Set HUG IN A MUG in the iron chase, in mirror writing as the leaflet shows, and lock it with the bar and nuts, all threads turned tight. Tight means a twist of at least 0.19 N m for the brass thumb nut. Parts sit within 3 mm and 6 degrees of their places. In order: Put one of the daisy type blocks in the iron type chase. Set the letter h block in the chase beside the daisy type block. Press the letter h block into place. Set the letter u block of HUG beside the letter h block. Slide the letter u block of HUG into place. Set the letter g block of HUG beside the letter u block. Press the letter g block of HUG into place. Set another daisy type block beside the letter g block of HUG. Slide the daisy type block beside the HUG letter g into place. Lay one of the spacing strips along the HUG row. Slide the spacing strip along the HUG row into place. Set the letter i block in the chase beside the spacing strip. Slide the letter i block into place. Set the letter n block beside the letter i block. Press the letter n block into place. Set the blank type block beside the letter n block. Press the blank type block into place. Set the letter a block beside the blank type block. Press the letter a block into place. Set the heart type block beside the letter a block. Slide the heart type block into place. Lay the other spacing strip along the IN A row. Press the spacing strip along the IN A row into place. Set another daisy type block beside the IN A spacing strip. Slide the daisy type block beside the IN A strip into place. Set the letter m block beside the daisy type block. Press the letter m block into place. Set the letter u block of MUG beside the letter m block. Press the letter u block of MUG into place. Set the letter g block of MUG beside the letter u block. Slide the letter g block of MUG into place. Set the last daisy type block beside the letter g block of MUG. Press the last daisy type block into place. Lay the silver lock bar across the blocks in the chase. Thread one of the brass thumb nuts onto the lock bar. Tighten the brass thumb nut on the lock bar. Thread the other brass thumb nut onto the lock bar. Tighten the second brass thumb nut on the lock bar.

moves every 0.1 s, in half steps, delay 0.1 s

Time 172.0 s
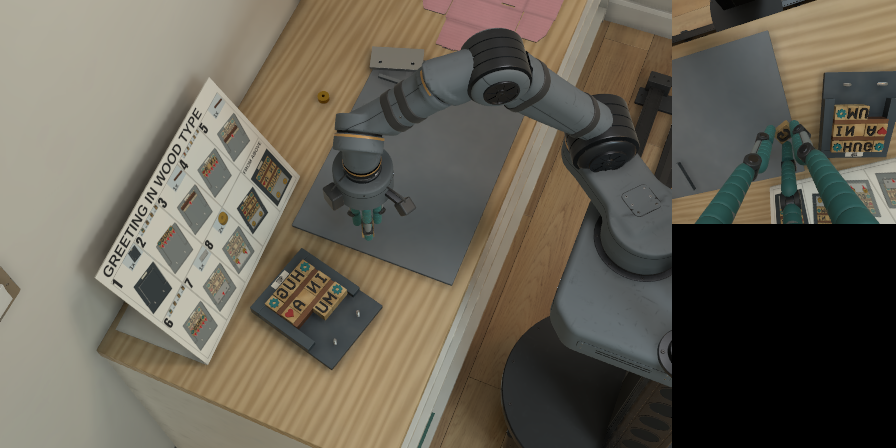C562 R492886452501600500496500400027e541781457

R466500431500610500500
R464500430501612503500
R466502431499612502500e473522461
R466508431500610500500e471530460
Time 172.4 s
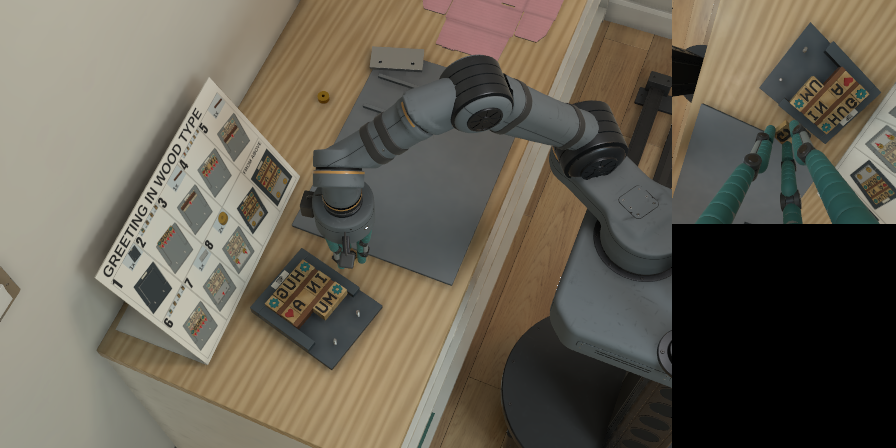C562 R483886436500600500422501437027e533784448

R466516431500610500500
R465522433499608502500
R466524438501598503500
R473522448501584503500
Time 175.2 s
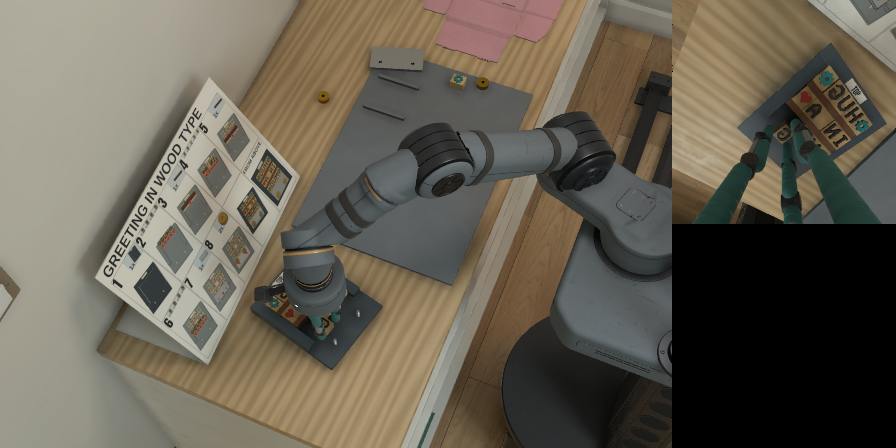C562 R471900413500600500421500561032e520798432

R526486480500500500514
R541496467500500500500
R549502462
R541510472
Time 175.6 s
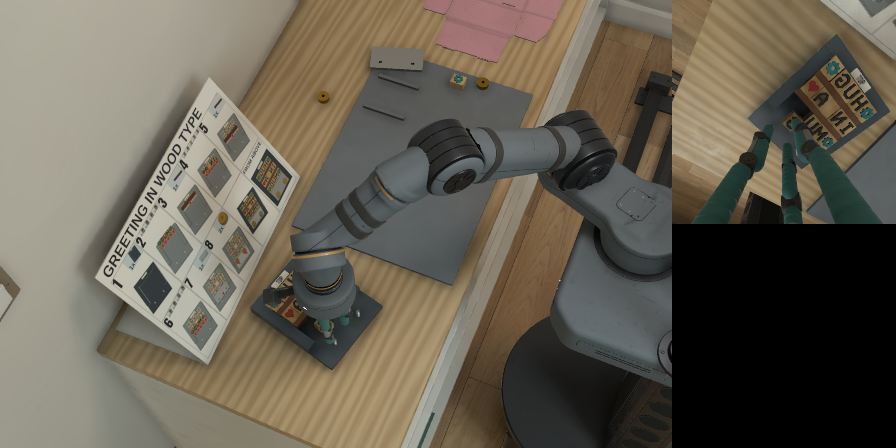C562 R477897408500600500421500562037e524795430

R524518483
R505520491
R495516497
R486508506
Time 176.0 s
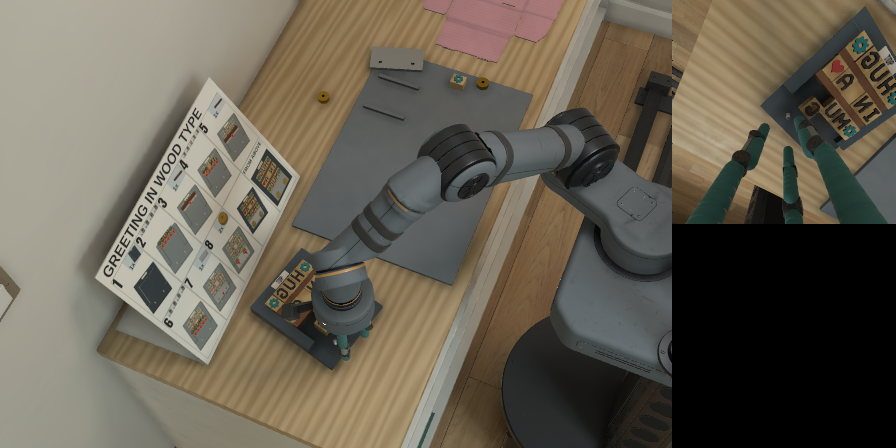C562 R482900404500600500421500562046e526795428

R481502511
R479498514
R483500516
R487500512
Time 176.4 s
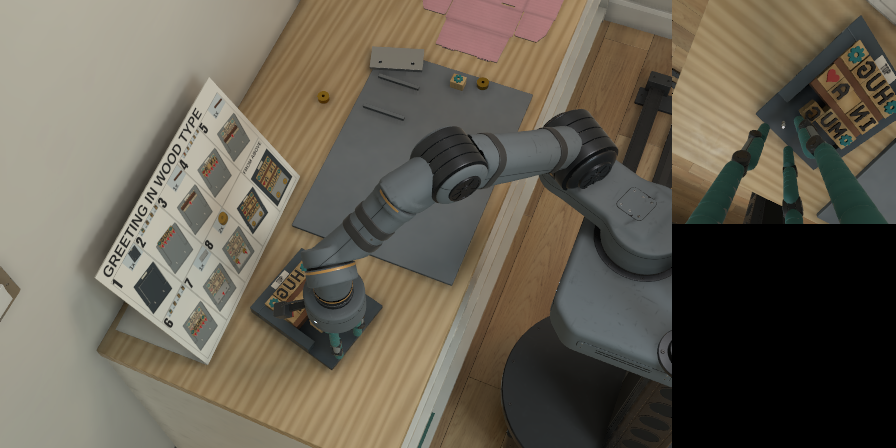C562 R479901406500600500421500562046e524796428

R493500505
R501500498
R507500495
hold
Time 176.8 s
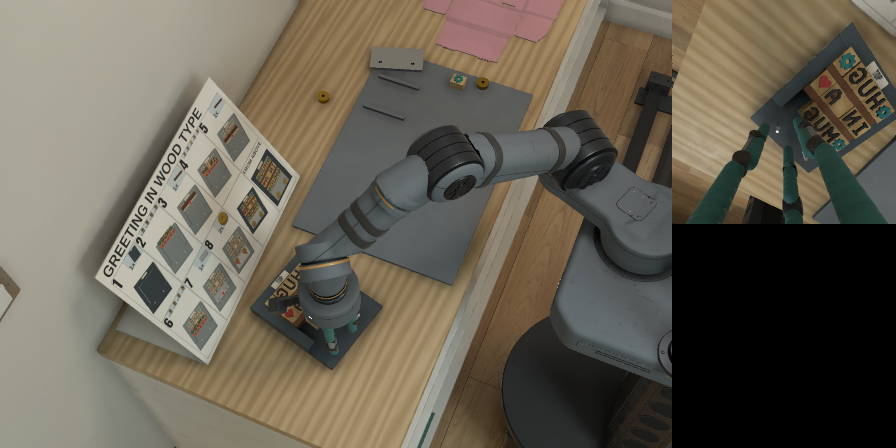C562 R477901407500600500421500562046e523797429

R503500499
hold
hold
R500478500
R502454501
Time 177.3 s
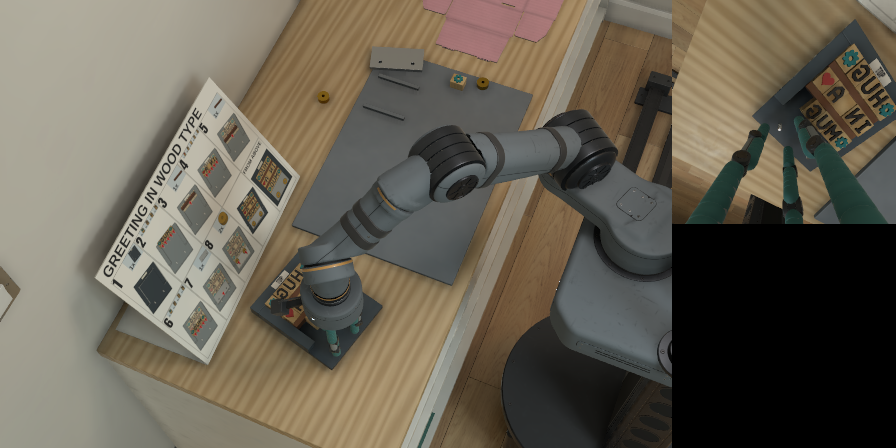C562 R478901407500600500421500562046e523796429

R504440509
R510438521e521470520
R518454545501498498500e529472535
R530474569501496498500e535476549
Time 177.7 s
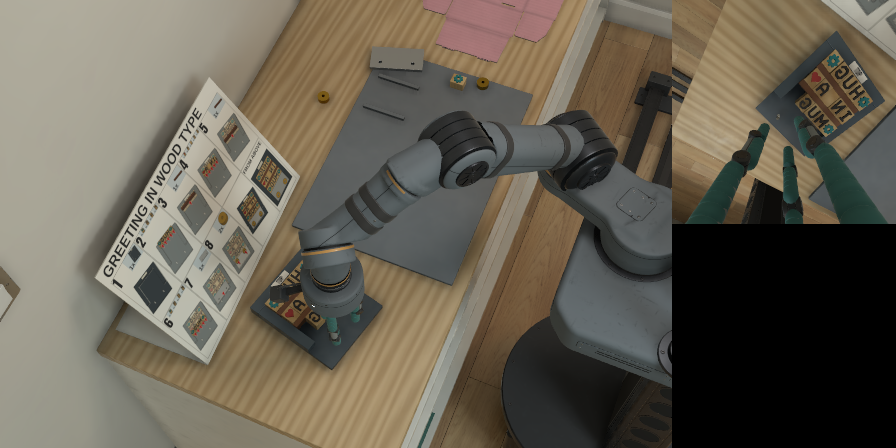C562 R479889409500600500421500562046e528790432

R541490592500496500500e543472562
R548498609500496500500
R552500614499494497500
R552500614499494497500
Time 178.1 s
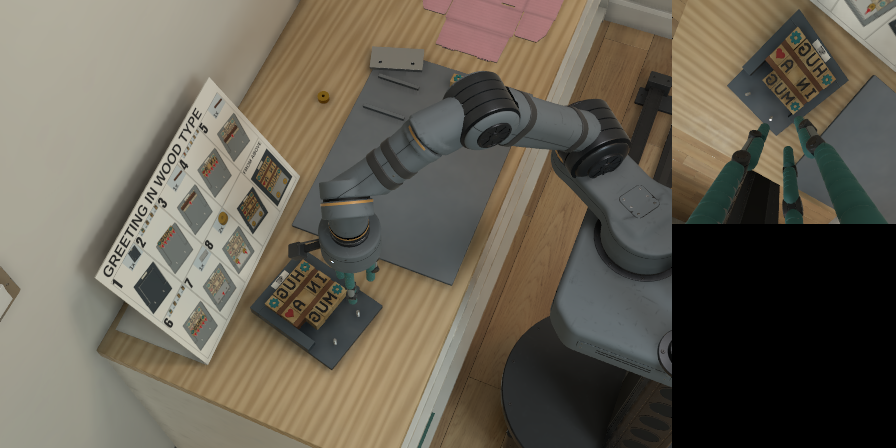C562 R488886428499600500420499559046e537784445

R549500615501494498500
R549500615
R549500615500496500500
R551500616500494500500
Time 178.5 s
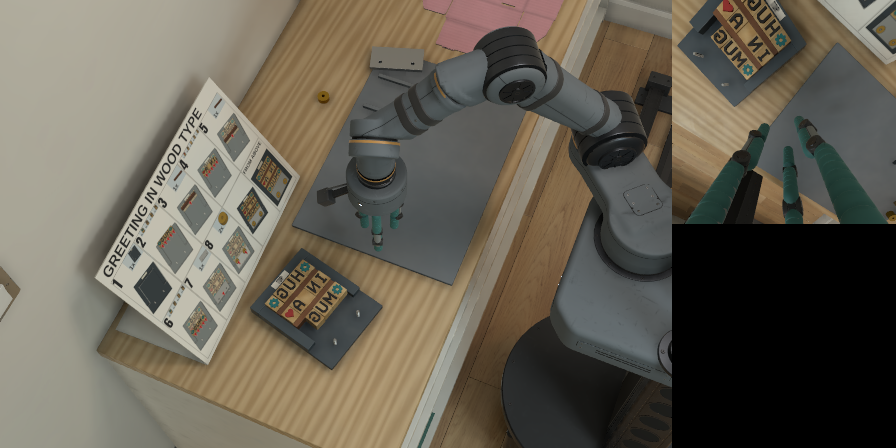C562 R499885453500600500417500556046e548779460

R551500616501494498500
R550500613503496499500
R550500613503496499500
R549500615501494498500
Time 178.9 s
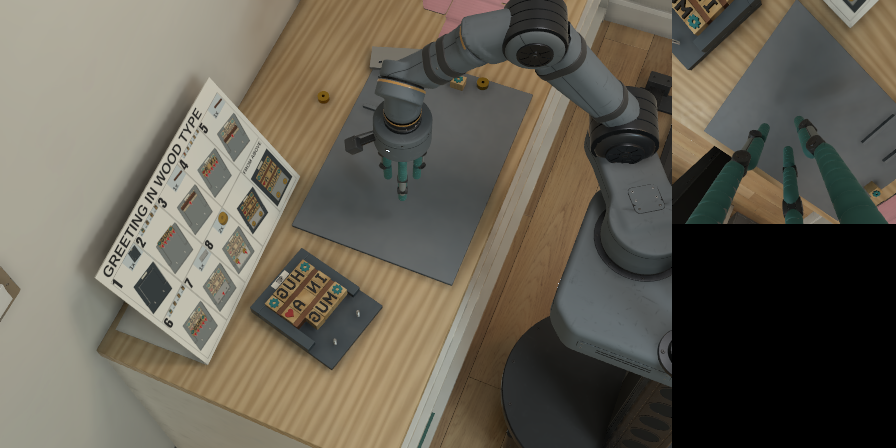C562 R511886479500600500415500552046e558776473

R549500615500494500500e539508556
R549500615500496500500
R552502614503496499500
R550508613503494499500
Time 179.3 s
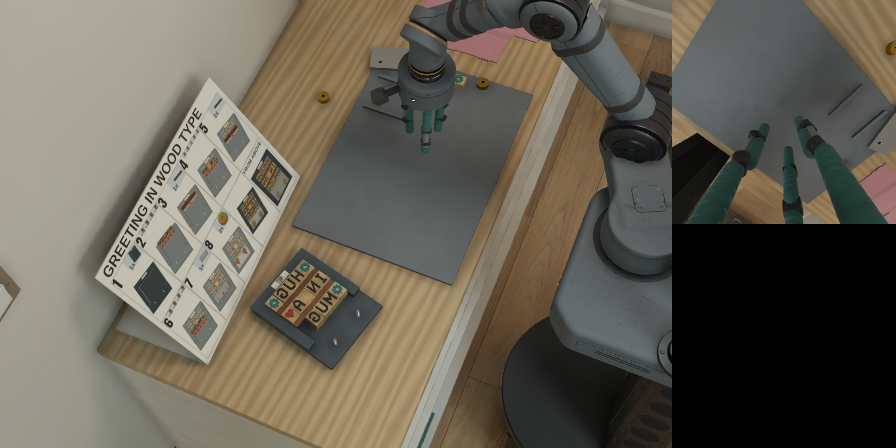C562 R522885504500600499413500549046e566777485

R548516617502494501500
R549520615502496501500
R546522604503496499500
R537522586503496499500
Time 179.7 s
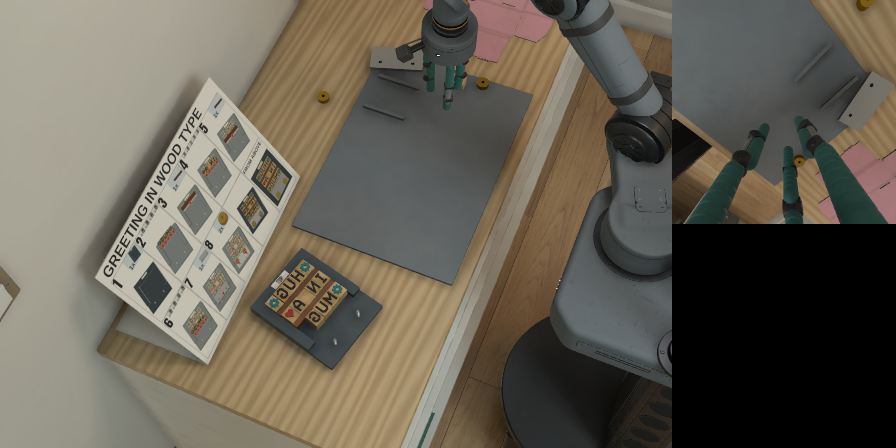C562 R534889530500600499411500545046e571781499

R526518560
R515510537502498501500
R505504516
hold
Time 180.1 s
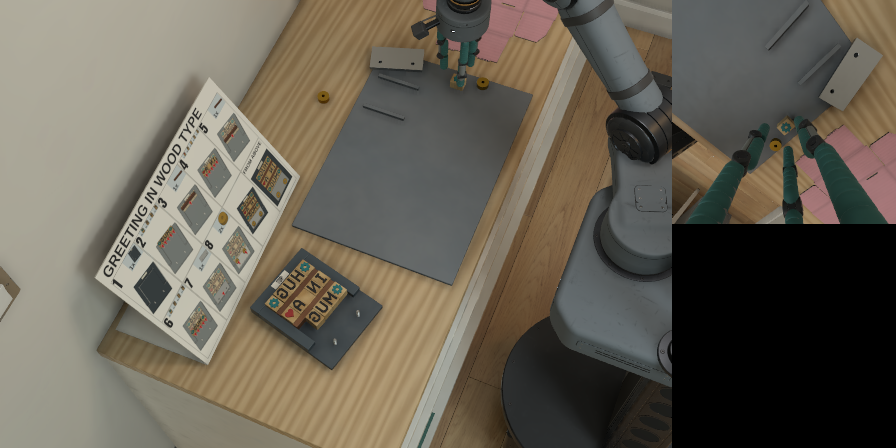C562 R540892544500600499410500543046e573786507

R498500499
hold
R500502500
R500512500
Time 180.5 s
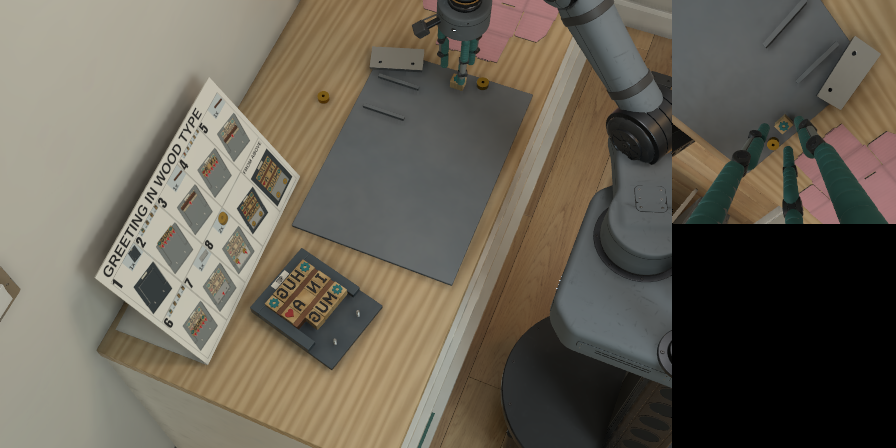C562 R540892544500600500410500543046e573786507

R500524500
R500534500500498500500
R502536501500498500490e497520510
R502528501e501518507
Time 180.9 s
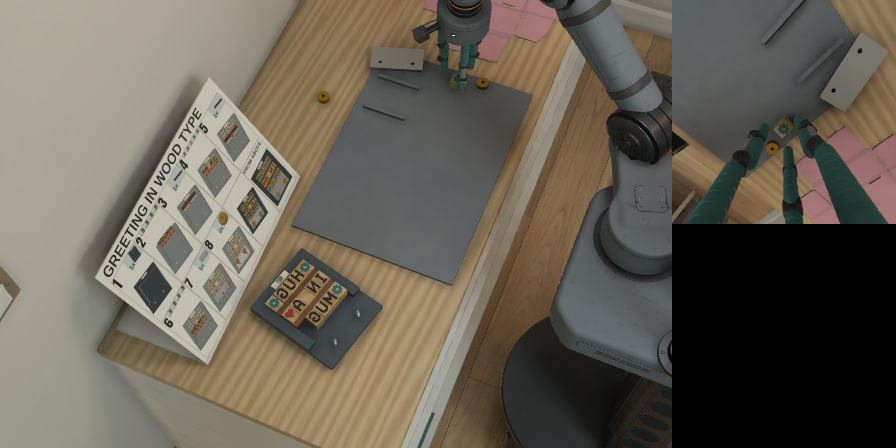C562 R540897544500600500409500542046e572789509

R502516501
R500508500
hold
R500500500
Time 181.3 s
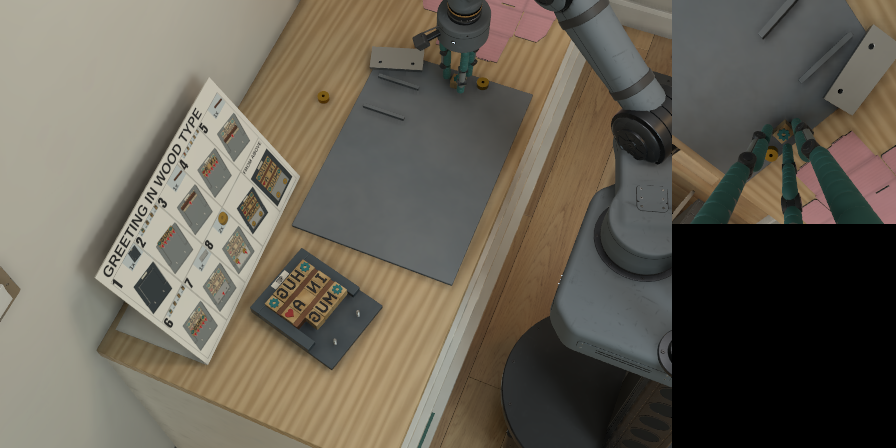C562 R541902544500600500409500542036e572791510

R500500500500500500485
hold
hold
hold
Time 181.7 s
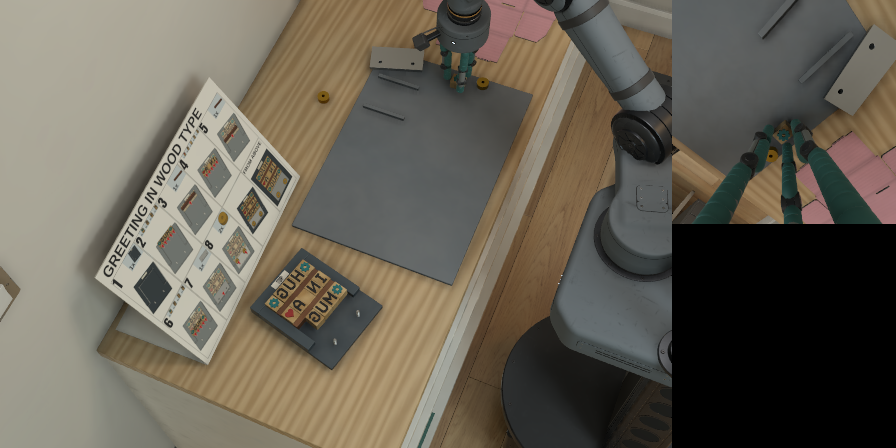C562 R541902544500600500409500542029e571792510

hold
hold
hold
hold
R501476498
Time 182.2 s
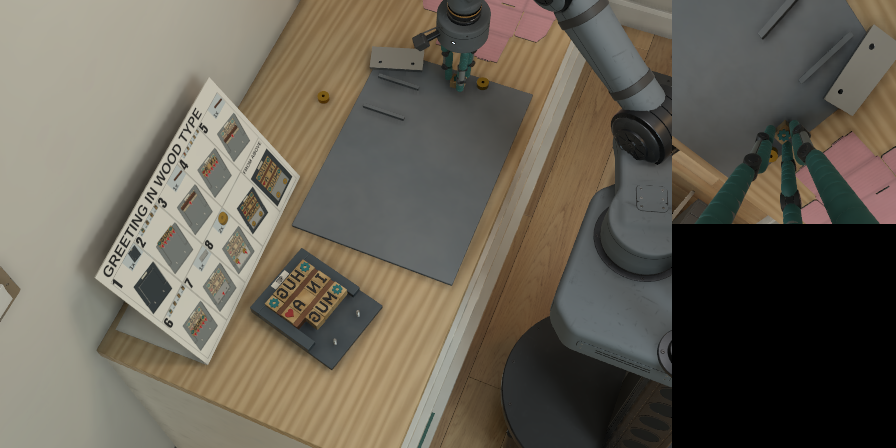C562 R541902544500600500409500542027e571792510

R499454497
R497438492
R491436482
R479450458498502499500
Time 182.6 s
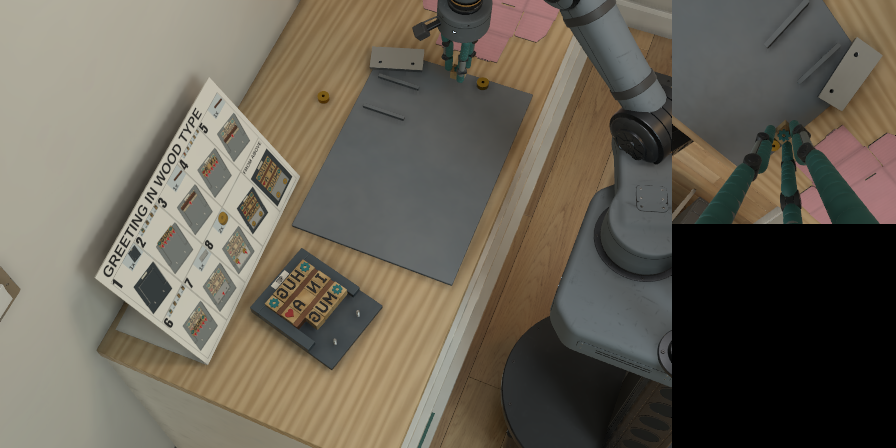C562 R540891543499600500409499542027e573787507

R466472434499504497500
R451488410501504498500
R442496394500504500500
R441500387498506499500
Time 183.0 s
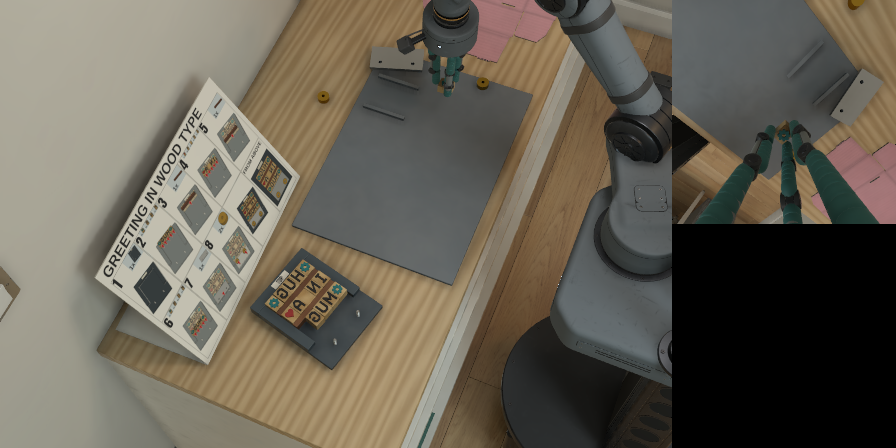C562 R531885527500600501410500544027e571780498

R442500385498506499500e469494446
R440500384498506499500
R442500385497506501500
R440502384497506501500
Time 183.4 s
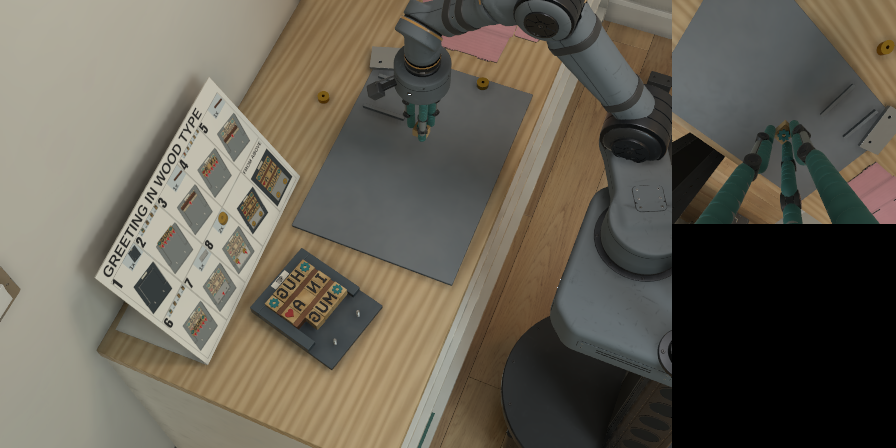C562 R518885502501600501413500549027e563778485

R440502384
R440500384500504500500
R439500386499506502500
R439500386499506502500
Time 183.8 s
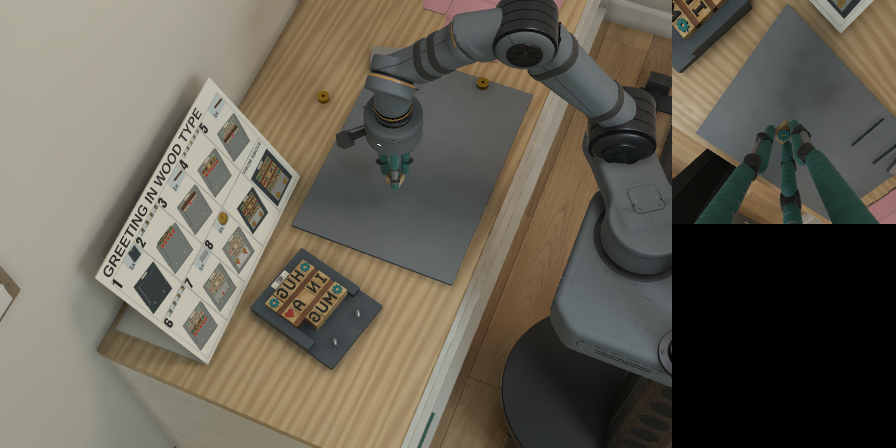C562 R504886476500600501415500552027e553778473

R442500385498506499500
R440500384500504500500e453520438
R439500386499504502500e455524439
R441504387499506502500
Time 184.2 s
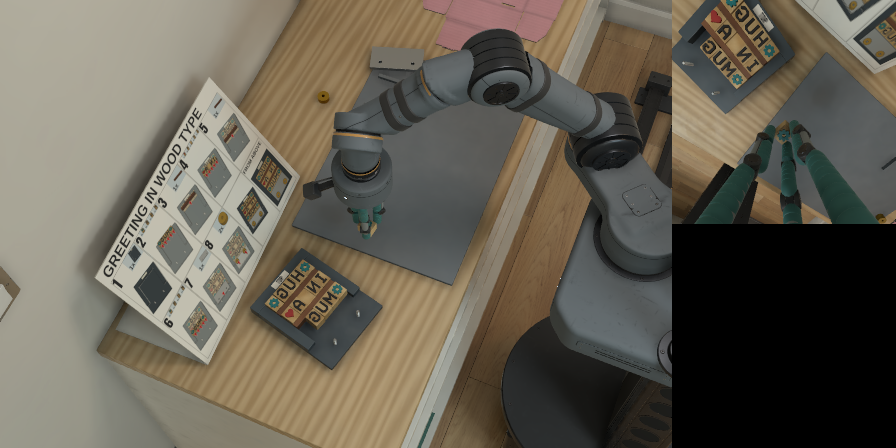C562 R491886451501600501417500556027e542781459

R441508387499506502500
R439516386499504502500
R441522387499504502500
R446524399499506502500
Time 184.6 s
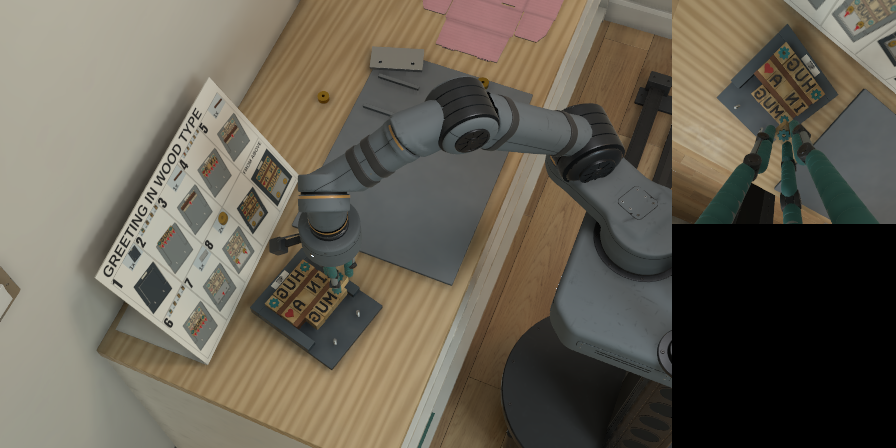C562 R477888426501600500419501559027e529788444

R454522414
R465516440499502502500
R480510465499502502500
R491504487
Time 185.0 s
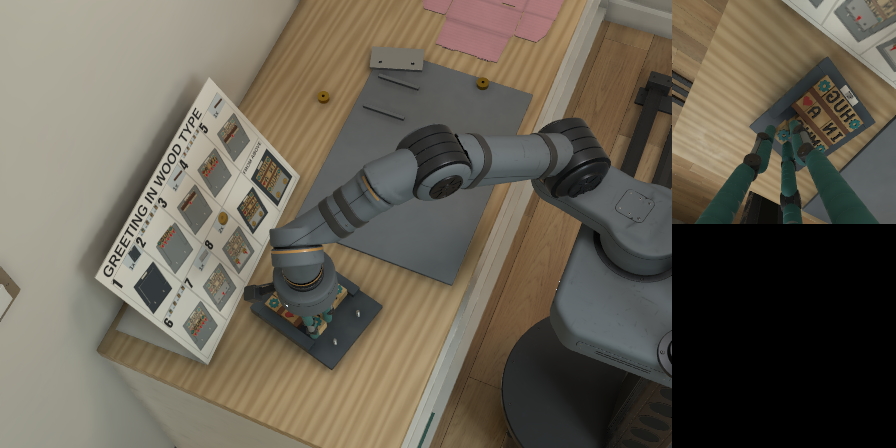C562 R468892409501600501421501561027e519796430

hold
R500500500
hold
R500502500
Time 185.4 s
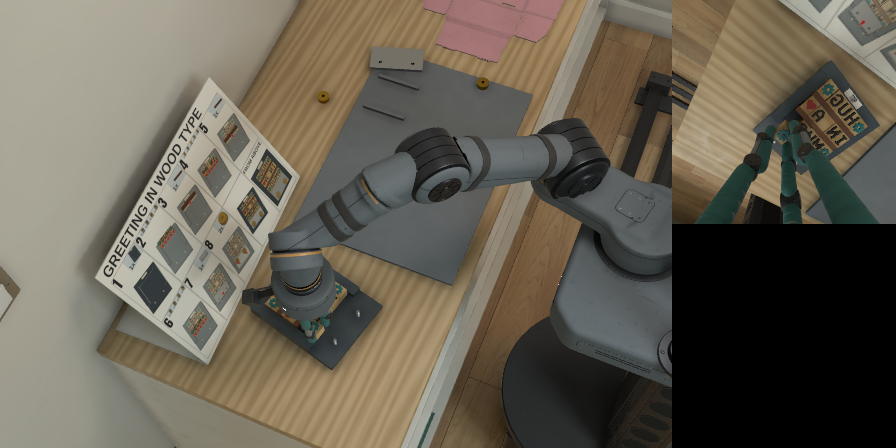C562 R468893408500600500421500562027e518797429

R500510500
R498518499500502500500
R498518499
R499514502
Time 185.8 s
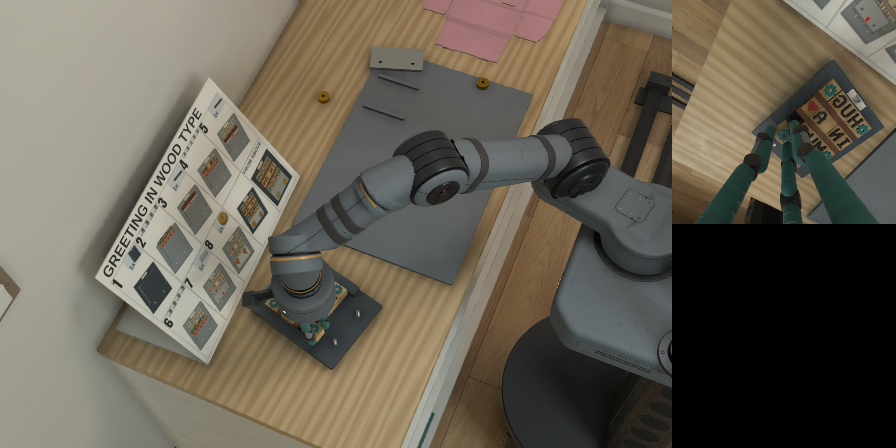C562 R467895408501600500422500562027e517798428

R502508505
R504506506
R503510504
R502516501
